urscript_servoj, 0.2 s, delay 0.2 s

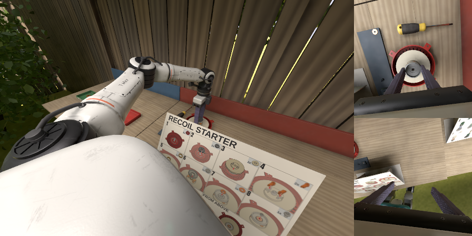R joints 138 29 -108 89 -50 98 -123, 418 -138 363, 0 0 -100, 0 -100 0, 128. L joints 98 50 -113 63 -78 79 119, 550 437 64, -2 1 -100, 95 32 -2, 54. Torso joints 379. Base. Head 54 39. Camera 120 69 519, 45 63 -63, 81 -59 0
servoj([2.4000, 0.5117, -1.8786, 1.5613, -0.8650, 1.7163, -2.1532]) # right
rq_move(0) # right
servoj([1.7031, 0.8752, -1.9671, 1.0912, -1.3607, 1.3723, 2.0749]) # left
rq_move(148) # left
set_torso([0.379])
set_base([0.000, 0.000, 0.0000])
set_head([0.9438, 0.6846])

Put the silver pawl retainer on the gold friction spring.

servoj([2.3996, 0.5098, -1.8786, 1.5591, -0.8649, 1.7168, -2.1536]) # right
servoj([1.6992, 0.8791, -1.9670, 1.0941, -1.3617, 1.3670, 2.0739]) # left
rq_move(122) # left
set_base([0.000, 0.000, -0.0002])
